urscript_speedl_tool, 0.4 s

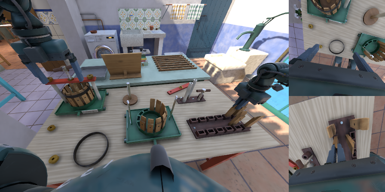R 496 391 339, 0 100 0, 15 0 -99, 6. L -293 190 295, -1 100 -2, 99 1 14, 110. Base. Head 7 43. Camera 509, 0 68 73, 100 0 0

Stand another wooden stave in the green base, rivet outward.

speedl(in_tool([-0.035, -0.006, -0.087, 0.00, 0.00, 0.00]), a=5) # right
rq_move(255) # right
speedl(in_tool([0.000, 0.000, 0.000, 0.00, 0.00, 0.00]), a=5) # left
rq_move(0) # left
set_base([0.000, 0.000, 0.000])
set_head([0.00, 0.00])
